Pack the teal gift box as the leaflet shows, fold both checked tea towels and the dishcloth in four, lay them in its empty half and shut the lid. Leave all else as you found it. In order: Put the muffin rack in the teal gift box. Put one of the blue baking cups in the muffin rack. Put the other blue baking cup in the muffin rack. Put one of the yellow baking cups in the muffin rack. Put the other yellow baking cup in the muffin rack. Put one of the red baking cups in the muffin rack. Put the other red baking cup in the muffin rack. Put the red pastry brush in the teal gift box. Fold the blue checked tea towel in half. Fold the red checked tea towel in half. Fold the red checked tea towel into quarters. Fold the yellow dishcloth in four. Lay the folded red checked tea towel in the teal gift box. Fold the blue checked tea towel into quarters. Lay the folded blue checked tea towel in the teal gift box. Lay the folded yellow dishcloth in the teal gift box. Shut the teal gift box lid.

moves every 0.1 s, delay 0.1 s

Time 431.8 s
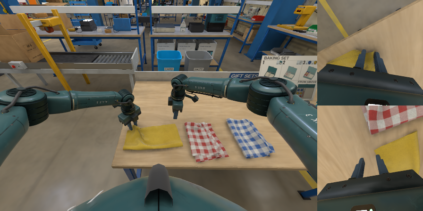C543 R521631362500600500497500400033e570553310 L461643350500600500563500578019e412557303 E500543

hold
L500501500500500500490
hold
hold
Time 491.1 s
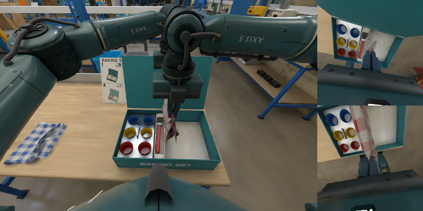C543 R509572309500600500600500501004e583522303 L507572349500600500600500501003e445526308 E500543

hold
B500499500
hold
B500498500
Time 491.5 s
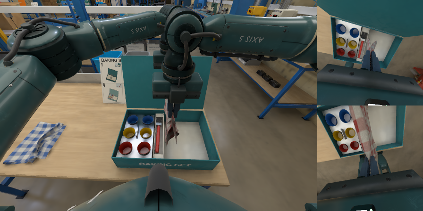C543 R509572309500600500600500501004e583522303 L507572349500600500600500501003e445526308 E500543

B500497500
B500496500
B500495500
B500495500
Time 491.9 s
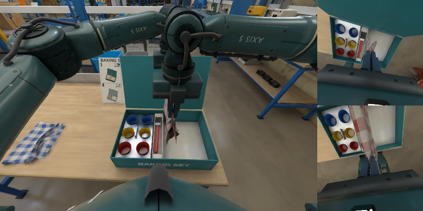C543 R509572309500600500600500501004e583522303 L507572349500600500600500501003e445526307 E500543

B500494500
B500493500
B500492501
B500492501
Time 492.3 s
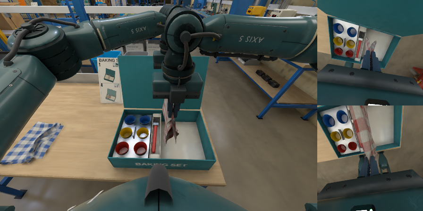C543 R509572309500600500600500501004e583522303 L507572349500600500600500501003e444526307 E500543

B501491500
B501491500
B500490500
B500490500
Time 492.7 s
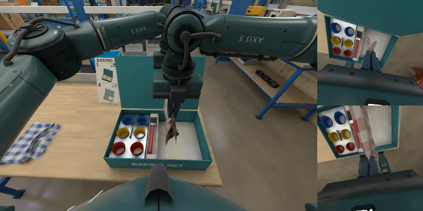C543 R509572309500600500600500501004e583522303 L507572349500600500600500501003e445525307 E500543

B500490500
B500490500
B500489500
B500489500
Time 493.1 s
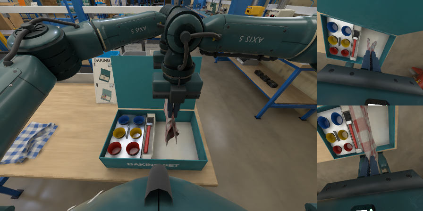C543 R509572309500600500600500501004e583522303 L507572349500600500600500501003e445526307 E500543

B500489500
B501490500
B501490500
B500490500
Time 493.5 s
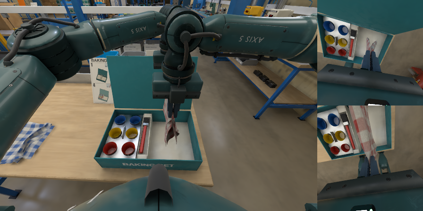C543 R509572309500600500600500501004e583522303 L507572349500600500600500501003e445526307 E500543

B500490500
B500491501
B500491501
B500492500
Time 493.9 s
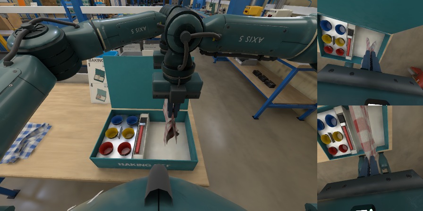C543 R509572309500600500600500501004e583522303 L507572349500600500600500501003e445525307 E500543

B500493500
B500493500
B500494500
B500495500
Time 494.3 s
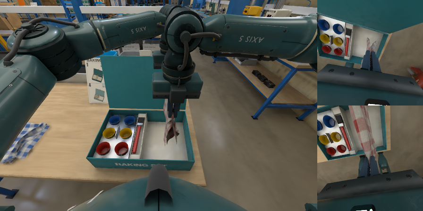C543 R509572309500600500600500501004e583522303 L507572349500600500600500501003e445526307 E500543

B500496500
B501497500
B501497500
hold
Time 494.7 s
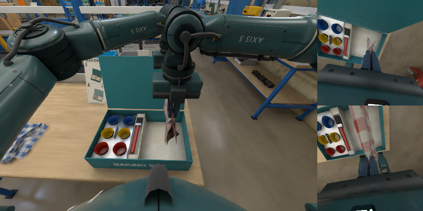C543 R509572309500600500600500501004e583522303 L507572349500600500600500501003e445526307 E500543

hold
hold
hold
hold
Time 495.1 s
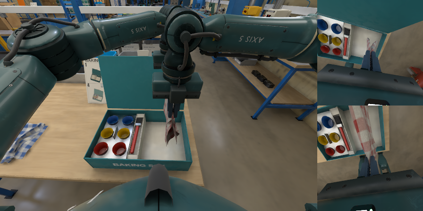C543 R509572309500600500600500501004e583522303 L507572349500600500600500501003e445526308 E500543

hold
hold
hold
hold
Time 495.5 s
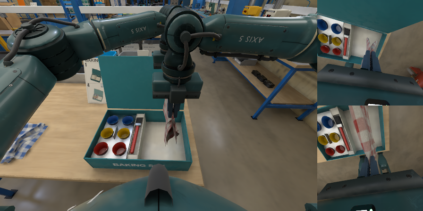C543 R509572309500600500600500501004e583522303 L507572349500600500600500501003e445526307 E500543

hold
hold
hold
hold
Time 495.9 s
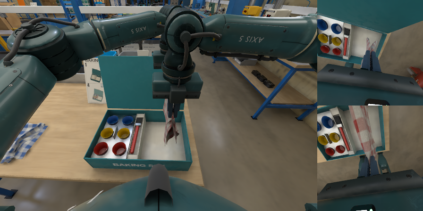C543 R509572309500600500600500501004e583522303 L507572349500600500600500501003e445526307 E500543

hold
hold
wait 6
B500500499
B499500490
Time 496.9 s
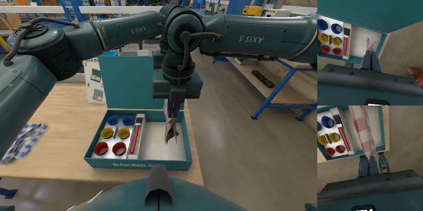C543 R509572309500600500600500501004e583522303 L507572349500600500600500501003e445526307 E500543

B498500473
B496500457
B496500450
B496500453
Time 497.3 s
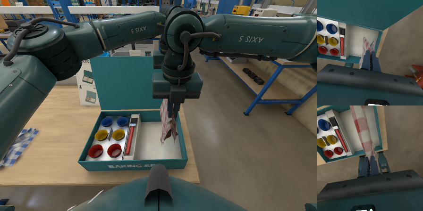C543 R509572309500600500600500501004e583522303 L507572349500600500600500501003e445526307 E500543

B497500466
B499500485
hold
hold
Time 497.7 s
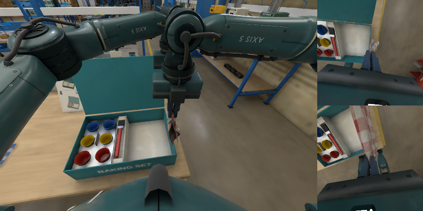C543 R508572309500600500600500502004e583522303 L507572349500600500600500501003e445526308 E500543

hold
hold
hold
hold
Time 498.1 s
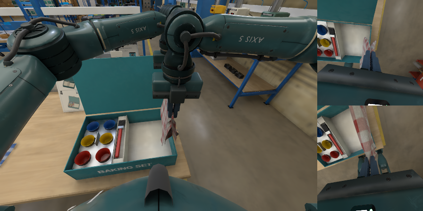C543 R509572309500600500600500502004e583522303 L507572349500600500600500501003e445526308 E500543

hold
hold
hold
hold
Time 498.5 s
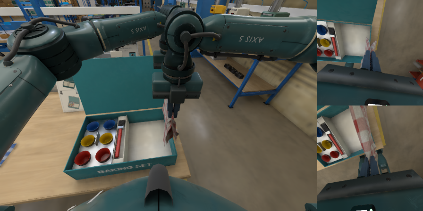C543 R509572309500600500600500502004e583522303 L507572349500600500600500501003e445526307 E500543

hold
hold
hold
hold
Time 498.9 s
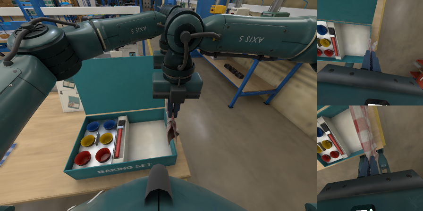C543 R509572309500600500600500502004e583522303 L507572349500600500600500501003e445526307 E500543

hold
hold
hold
hold
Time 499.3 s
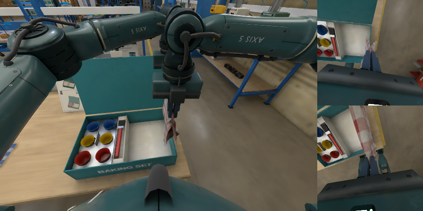C543 R509572309500600500600500502004e583522303 L507572349500600500600500501003e445526307 E500543

hold
hold
hold
hold
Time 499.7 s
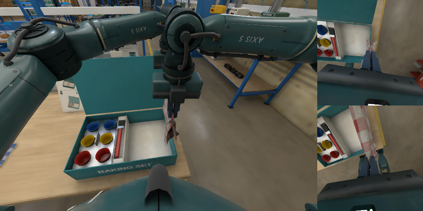C543 R509572309500600500600500502004e583522303 L507572349500600500600500501003e445526307 E500543

hold
hold
hold
hold
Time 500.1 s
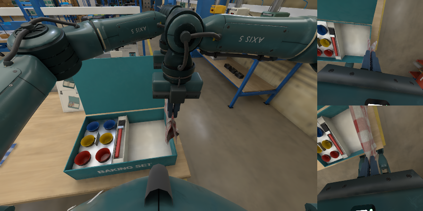C543 R509572309500600500600500502004e583522303 L507572349500600500600500501003e445526307 E500543

hold
hold
hold
hold
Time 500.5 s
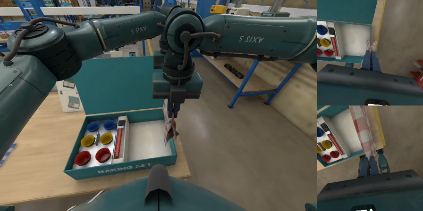C543 R509572309500600500600500502004e583522303 L507572349500600500600500501003e445526307 E500543

hold
hold
hold
hold
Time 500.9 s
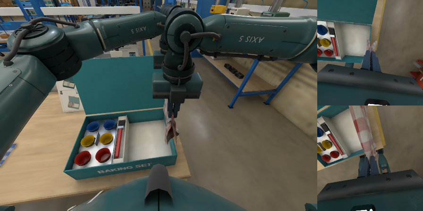C543 R509572309500600500600500502004e583522303 L507572349500600500600500501003e445526307 E500543

hold
hold
hold
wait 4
R510500502500498500500 L508501502500497500500
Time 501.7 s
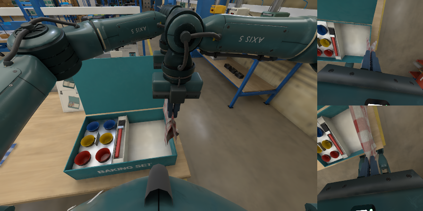C543 R509572309500600500600500502004e583522303 L507572349500600500600500501003e445526307 E500543

R520501504500496500500 L517502505500495500500
R528503506500495500500 L522506506500492500500
R530505507500494500500 L520510507501491500500
R522508506500494500500 L513517507501494500500
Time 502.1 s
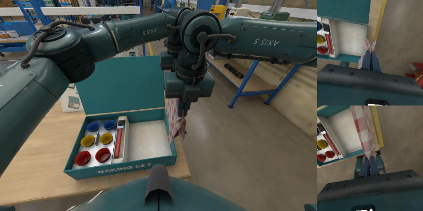C543 R519573311500600500600500509004e593525299 L515574352500600500599500512003e455527307 E500543

R513512505500495499500 L506524506
R507521504500497499500 L501528505
R502529504 L498528504
R498530503 L493524502
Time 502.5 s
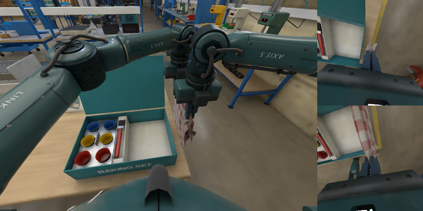C543 R523580313500600500599500514004e596528298 L517584354500600500599500514003e457532307 E500543

R494526501e497508504 L485519499
R485521498 L477516497
R476517497 L472515496
R471516496 L471515495
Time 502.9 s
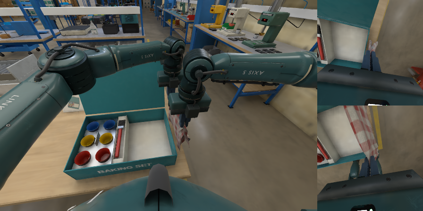C543 R519591313501600500599499514004e594533301 L509592353500600501599499514003e449536309 E500543

R469516495 L472515496
R471517495 L475517496
R474518496 L477518497
R477519497 L479519497
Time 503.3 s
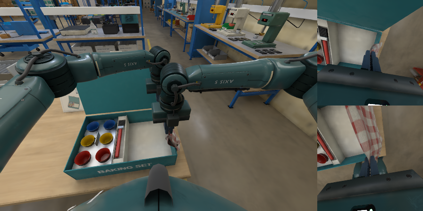C543 R505599311501600500599499514004e579537307 L496601351501600501599499514003e433539309 E500543

R478520497 L480520497
R479521497 L480521497
R479522496 L480521498
R479522497 L480521498
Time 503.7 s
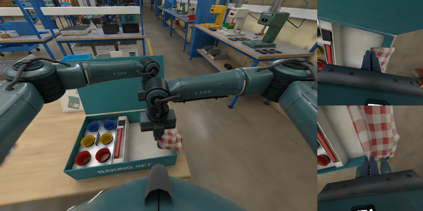C543 R496607310501600500599499514004e572541310 L489608349501600501599499514003e427542308 E500543

R479522497 L480520497
R478521497 L480520497500499501500
R478521496 L479520497
R479521497 L479520497500500500500
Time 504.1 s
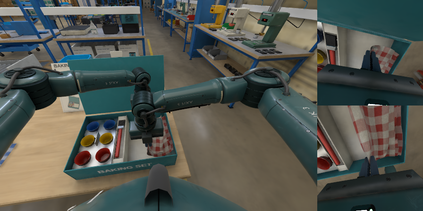C543 R486618308501600500599499514004e559548311 L479619348500600500599500514003e418547306 E500543

R478521497 L479520497
R478521496 L480519498
R479519497 L480519498
R484515497 L484515498
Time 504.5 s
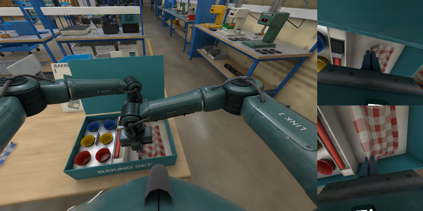C543 R478626307501600500599499514004e551553311 L471626347500600500599500514003e413550304 E500543

R489511498 L489510498
R494506499 L495505499
hold
hold
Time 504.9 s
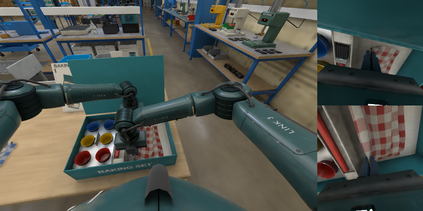C543 R473630306501600501599499514004e546556310 L467630346500600500599500514003e409552302 E500543

hold
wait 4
R504495501 L504495502
R509490503 L509490503
R515486504 L515486504e512491506
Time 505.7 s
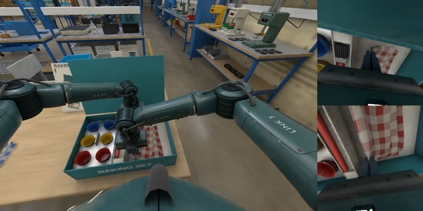C543 R475629306501600501599499514004e547556310 L468628346500600500599500514003e410552303 E500543

R519484504499500500500 L518484504
R520484504 L520483505
R520485504 L520484504
R521486505 L521486504
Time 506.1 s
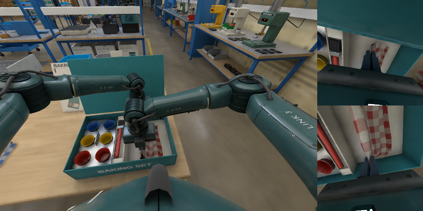C543 R482621308500600500599500514004e555551311 L476621348500600500599500514003e416548305 E500543

R522487505 L521488504
R523489504 L522489504
R523490504 L523490504
R523491504 L524491504
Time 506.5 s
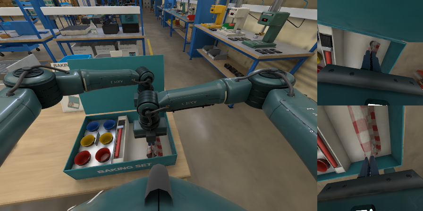C543 R492616310500600500599500514004e565547311 L485616350500600500599500514003e424546308 E500543

R524492503e524489496 L524491504
R525492503e525491495 L524492504
R524493503e524495494 L524493503
R520496502e520497494 L520496502
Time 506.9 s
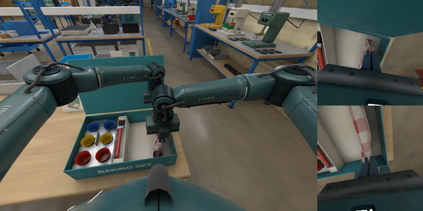C543 R504613312500600500599500514004e578544308 L497612352500600500599500514003e436545310 E500543

R514498502 L514498502
R506499501 L507499501
hold
R500500500
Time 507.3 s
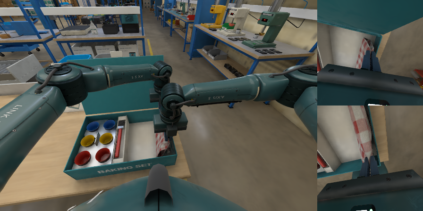C543 R508612313500600500599500514004e581543307 L501612353500600500599500514003e440545310 E500543

hold
hold
hold
hold
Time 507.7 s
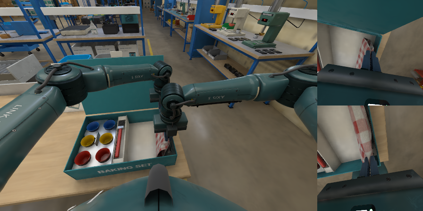C543 R508612313501600500599500514004e581543307 L501612353500600501599500514003e440545310 E500543

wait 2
R502496500 L502497501
R505493500 L505493501
R508489501 L508489501499500500500
R510487501 L509488501
R511487501 L510487502
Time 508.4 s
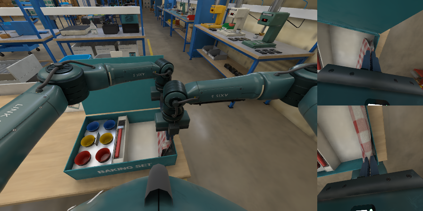C543 R510609313500600500599500514004e583542306 L503609353500600500599500514003e442544310 E500543

R510487501 L511486502
R510486501 L511486501
R510487501 L510487501
R508490501 L507490501
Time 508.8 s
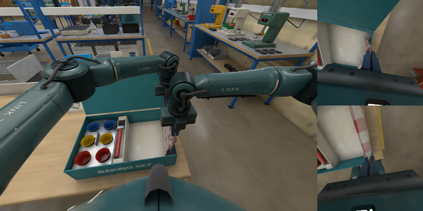C543 R515602314500600500599500514004e589538304 L508602354500600500599500514003e448541309 E500543

R506493501 L505493501
R503496501 L503497501
hold
L500500500
